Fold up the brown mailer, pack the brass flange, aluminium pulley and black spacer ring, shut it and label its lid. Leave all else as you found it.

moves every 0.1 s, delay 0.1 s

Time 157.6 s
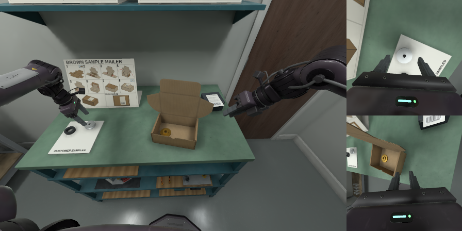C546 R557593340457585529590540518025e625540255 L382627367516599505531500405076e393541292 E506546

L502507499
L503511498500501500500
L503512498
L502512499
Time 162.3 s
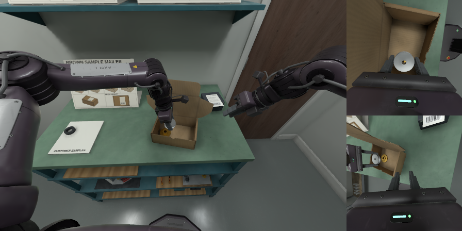C546 R557593340456585529590540518025e625540255 L506622348518598503486506401055e429535310 E506546

L550542496495507501500
L536540500497504500500
L516526501
L501514501
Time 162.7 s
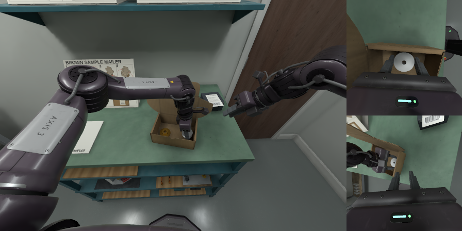C546 R556593340456585529590540518025e624540255 L522638347517599496478500402055e448544313 E506546

L496509500
L496507499
hold
hold
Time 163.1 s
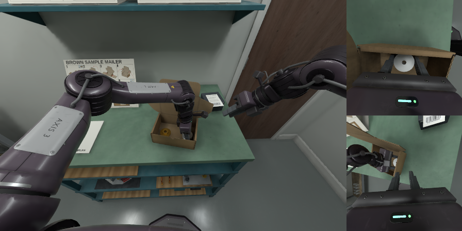C546 R557593340456585529590540518025e625540255 L522641347517598496479500402055e449546314 E506546

hold
L499499499
L499500499500500500518
hold
hold
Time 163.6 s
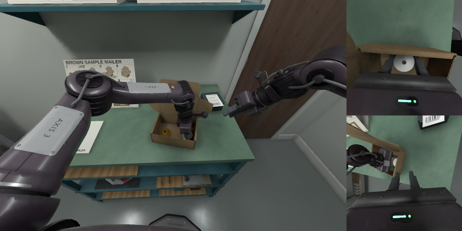C546 R557593340456585529590540518025e625540255 L522641348517598496479500402055e449547314 E506546

hold
hold
hold
L498494499
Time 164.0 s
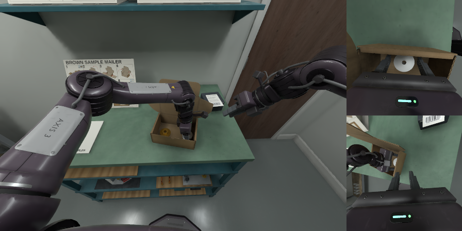C546 R557593340456585529590540518025e625540255 L522641348517598496479500402073e449547314 E506546

L498485499
L495470497501497500500
L486452492502491501500e479471496
L474442488504487501500
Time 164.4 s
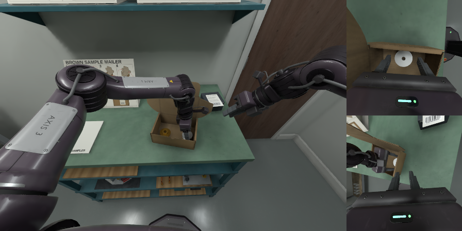C546 R556593340456585529590540518025e624540255 L518625346517599501487503401073e443539312 E506546

L462444485507486502500
L451453486510487502500
L442464491512487501500e447472476
L436477498513487501500e446480472
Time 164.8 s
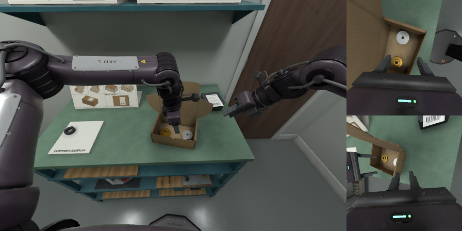C546 R557593340456585529590540518025e625540255 L499608342514598517505517402073e421526305 E506546

L432492505513487500500e445497472
L431505511512487499500
L433513515511487498500
L435518517509487498500
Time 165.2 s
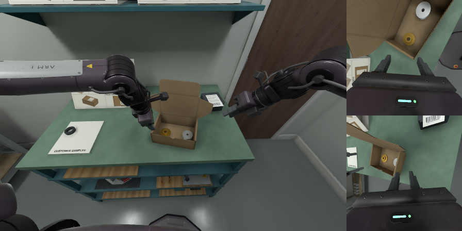C546 R557593340456585529590540518025e625540255 L467609348510591539527536411073e397529292 E506546

L436520518507487497500
L435521517504487495500
L435520516501488495500
L434518514497490495500
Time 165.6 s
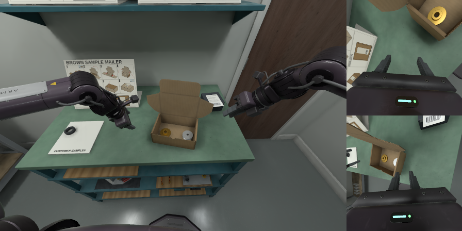C546 R557593340456585529590540518025e625540255 L442618355508589545544537418073e381541276 E506546

L434517511494494496500
L434514509491498498500
L433511507489499498500
L433508504488498497500e503498506
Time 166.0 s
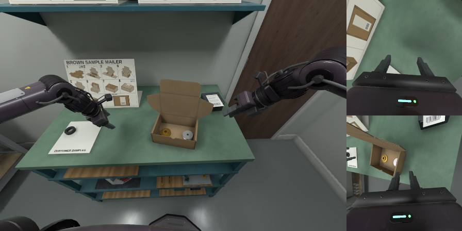C546 R557593340457585529590540518025e625540255 L408625360511595531551521417073e377546269 E506546

L432505500487498497500e507492513
L432501498488498498500
L432500495489498499500
L433501491491499499500
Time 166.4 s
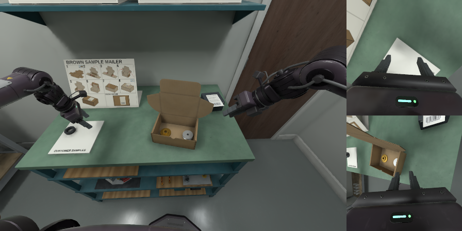C546 R557593340457585529590540518025e626540255 L378626359514598514553504415073e380543276 E506546

L436503489495499499500
L446503489497499500500
L471501493
L493499498
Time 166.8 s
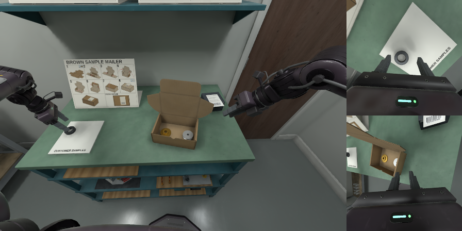C546 R557593340457585529590540518025e626540255 L360627356515598509554500416073e387544285 E506546

hold
hold
hold
L500504499
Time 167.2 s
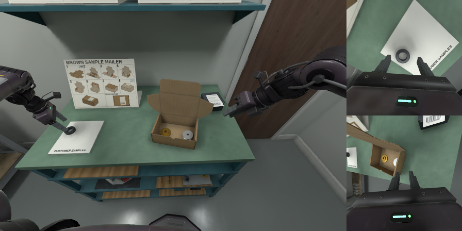C546 R557593340457585529590540518025e626540255 L360628357515598510554500416073e386544285 E506546

L499509500
L499511501
L500512501500499500500
L501513499
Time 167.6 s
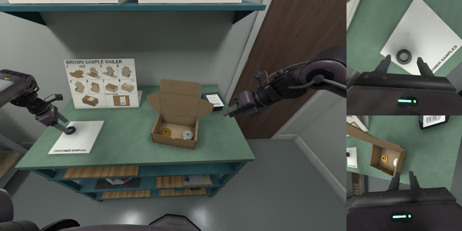C546 R557593340457585529590540518025e626540255 L359633357515598509555500416073e388547287 E506546

L501513498
L501513498
L501513499
L501508498
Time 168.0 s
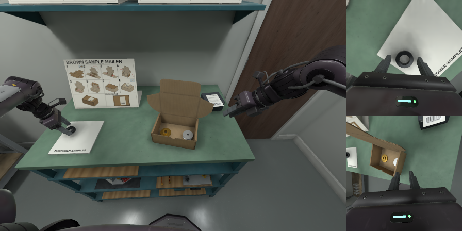C546 R557593340457585529590540518025e626540255 L359640357515598509555500416073e389550288 E506546

hold
hold
hold
hold
L502499499500500500460
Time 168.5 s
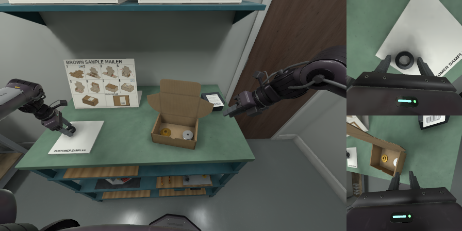C546 R557593340457585529590540518025e626540255 L359640357515598509555500416073e388551288 E506546

L502499499500500501460
L501498498500500501460
L501498498
L501498498500500500460
